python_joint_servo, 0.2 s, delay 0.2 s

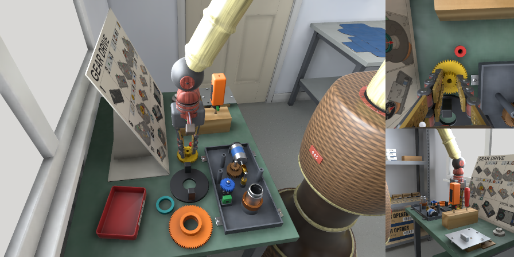R joints 11 31 38 83 0 28 81, 596 -107 42, 0 0 -100, -100 4 0, 24. Torso joints 259. Base. Camera 685 394 617, -15 -71 -69, -98 19 2
arm.servo_j([0.190, 0.545, 0.656, 1.450, 0.006, 0.488, 1.419])
arm.gripper.move(0.024)
torso.move(0.259)
base.move(0.000, 0.000, 0.000)

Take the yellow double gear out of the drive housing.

arm.servo_j([0.190, 0.569, 0.662, 1.437, 0.005, 0.468, 1.419])
arm.gripper.move(0.034)
